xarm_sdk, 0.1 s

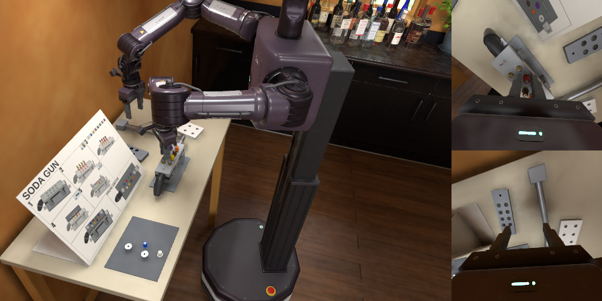R 565 -202 1016, 0 0 -100, -45 -89 0, 68. L 426 -3 968, 0 0 -100, 49 -87 -1, 20. Base. Camera 314 929 1812, -9 -75 -66, -100 5 9
right.set_servo_cartesian([565.3, -202.3, 1015.9, -179.9, 0.0, -26.5])
right.set_gripper_position(529)
left.set_servo_cartesian([426.3, -2.8, 967.6, -179.7, 0.0, 29.2])
left.set_gripper_position(155)
base.move(0.0, 0.0, 0.0)

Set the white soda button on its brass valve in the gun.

right.set_servo_cartesian([565.4, -202.3, 1015.9, -179.9, 0.0, -26.5])
left.set_servo_cartesian([426.0, -2.7, 971.8, -179.7, 0.0, 29.2])
left.set_gripper_position(209)
